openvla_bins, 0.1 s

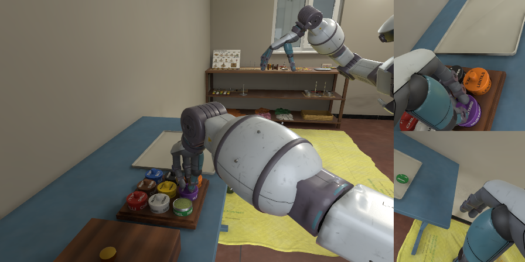R 399 -313 1241, 2 94 35, -91 -12 39, 119, tips 21 -14 152, 30 130 154, 6 130 155. L -24 151 732, 2 94 35, 56 28 -78, 4, tips 21 -45 152, 33 -69 155, 9 -71 154. Base. Camera 1265, -2 -94 -35

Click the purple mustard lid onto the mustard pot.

128 128 128 128 128 128 255 128 128 128 128 128 128 128 128 128 128 128 128 128 128 128 0 128 128 128 128 128 128 128 128 128 128 128 128
